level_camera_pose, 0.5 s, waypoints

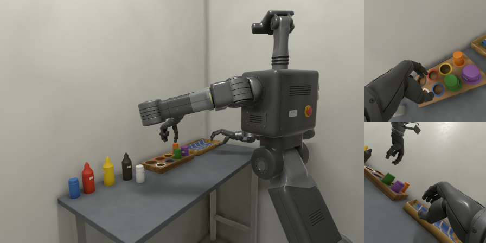R 199 356 1388, -75 64 18, -62 -77 14, 31, tips 15 24 124, 21 70 125, 4 70 125, -12 71 122, -28 73 109. L -75 295 1220, 3 100 6, 84 0 -54, 50, tips 15 -14 124, 23 -79 126, 6 -79 126, -10 -40 66, -21 -39 60. Base. Camera 448, 0 16 99, 100 3 0
R550589597425564518438423514031t500500500i500500500m500500500r500500500l500500500 L481574555503600506584500446050t500500500i500500500m500500500r500500500l500500500 B500500500

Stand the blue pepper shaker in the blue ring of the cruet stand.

R550589597425564518438423513031m500501500 L466567533503600508591501458050t500501500m500501500
